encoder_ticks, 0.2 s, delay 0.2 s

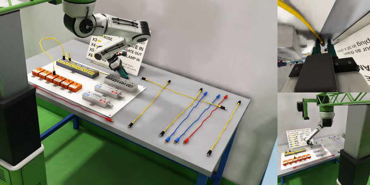R joints 23 77 -133 104 48 -89 -19, 806 38 869, 29 -53 -79, 88 48 0, 26. Torso joints 551. Base. Camera -672 -840 1813, 75 39 -53, 50 -86 8
2314,2922,537,3230,2590,1035,1830,26,551,0,0,2048

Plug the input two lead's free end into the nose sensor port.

2314,2922,537,3229,2590,1036,1830,0,551,0,0,2048
